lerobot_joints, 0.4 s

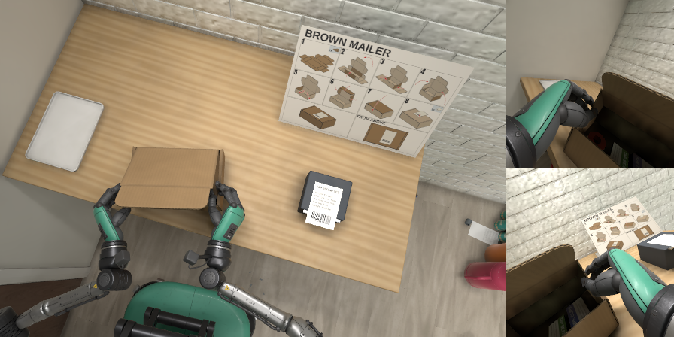R joints 64 52 -91 123 -29 -70 162, 540 -86 965, 74 57 -36, 67 -67 31, 0, tips 21 41 124, 22 59 127, 4 52 125, -12 46 120, -27 50 110. L joints 12 31 -46 128 -53 -81 131, 491 135 964, 90 -21 -38, -35 -88 -32, 0, tips 21 -43 123, 22 -61 127, 3 -52 126, -13 -49 122, -27 -51 109. Torso joints 257. Base. Camera 381 -216 1874, 25 5 -97, 21 -98 0
{"right_j1.pos": 64.1, "right_j2.pos": 52.0, "right_j3.pos": -91.1, "right_j4.pos": 122.7, "right_j5.pos": -28.9, "right_j6.pos": -70.4, "right_j7.pos": 161.8, "right_grip.pos": 0, "right_thumb_x.pos": 21.0, "right_thumb_y.pos": 41.0, "right_thumb_z.pos": 123.5, "right_index_x.pos": 22.2, "right_index_y.pos": 59.5, "right_index_z.pos": 126.9, "right_middle_x.pos": 4.3, "right_middle_y.pos": 52.4, "right_middle_z.pos": 125.0, "right_ring_x.pos": -12.0, "right_ring_y.pos": 45.7, "right_ring_z.pos": 119.9, "right_little_x.pos": -27.3, "right_little_y.pos": 50.2, "right_little_z.pos": 109.5, "left_j1.pos": 12.5, "left_j2.pos": 30.8, "left_j3.pos": -45.5, "left_j4.pos": 128.2, "left_j5.pos": -53.1, "left_j6.pos": -80.7, "left_j7.pos": 131.5, "left_grip.pos": 0, "left_thumb_x.pos": 20.7, "left_thumb_y.pos": -43.3, "left_thumb_z.pos": 123.0, "left_index_x.pos": 21.6, "left_index_y.pos": -61.1, "left_index_z.pos": 126.7, "left_middle_x.pos": 3.3, "left_middle_y.pos": -52.2, "left_middle_z.pos": 125.5, "left_ring_x.pos": -12.8, "left_ring_y.pos": -49.1, "left_ring_z.pos": 121.7, "left_little_x.pos": -27.4, "left_little_y.pos": -51.2, "left_little_z.pos": 109.2, "t1.pos": 257.1, "forward.pos": 0.0, "left.pos": 0.0, "turn_left.pos": 0.0}

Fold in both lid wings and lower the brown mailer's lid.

{"right_j1.pos": 62.4, "right_j2.pos": 54.1, "right_j3.pos": -86.2, "right_j4.pos": 117.7, "right_j5.pos": -27.2, "right_j6.pos": -58.3, "right_j7.pos": 161.1, "right_grip.pos": 0, "right_thumb_x.pos": 19.3, "right_thumb_y.pos": 62.5, "right_thumb_z.pos": 113.8, "right_index_x.pos": 20.1, "right_index_y.pos": 40.1, "right_index_z.pos": 119.8, "right_middle_x.pos": 4.9, "right_middle_y.pos": 46.6, "right_middle_z.pos": 122.1, "right_ring_x.pos": -12.0, "right_ring_y.pos": 45.6, "right_ring_z.pos": 119.8, "right_little_x.pos": -27.1, "right_little_y.pos": 51.0, "right_little_z.pos": 109.5, "left_j1.pos": 17.0, "left_j2.pos": 24.8, "left_j3.pos": -47.4, "left_j4.pos": 122.1, "left_j5.pos": -54.1, "left_j6.pos": -82.3, "left_j7.pos": 129.9, "left_grip.pos": 0, "left_thumb_x.pos": 20.6, "left_thumb_y.pos": -63.7, "left_thumb_z.pos": 113.0, "left_index_x.pos": 20.1, "left_index_y.pos": -41.6, "left_index_z.pos": 119.7, "left_middle_x.pos": 4.0, "left_middle_y.pos": -46.8, "left_middle_z.pos": 122.7, "left_ring_x.pos": -12.8, "left_ring_y.pos": -49.0, "left_ring_z.pos": 121.7, "left_little_x.pos": -27.4, "left_little_y.pos": -51.3, "left_little_z.pos": 109.1, "t1.pos": 257.1, "forward.pos": 0.0, "left.pos": 0.1, "turn_left.pos": 0.0}
